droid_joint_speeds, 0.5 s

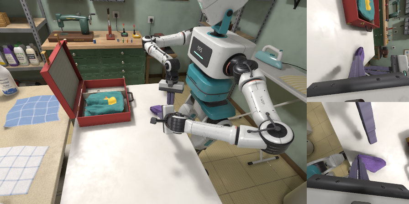R joints 82 5 -92 108 82 -81 47, 299 87 70, -4 16 -99, 82 -55 -12, 4. L joints 60 71 -81 112 -51 49 12, 378 139 81, -2 -82 -58, -2 -58 82, 0. Torso joints 345. Base. Camera 618 729 681, -24 -74 -63, -96 26 7

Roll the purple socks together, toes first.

[0.01, -0.20, -0.10, -0.16, -0.02, -0.10, 0.05, 1.00, 0.03, 0.07, 0.07, -0.08, 0.10, 0.16, -0.07, 0.99, 0.000, 0.000, 0.000, 0.000]
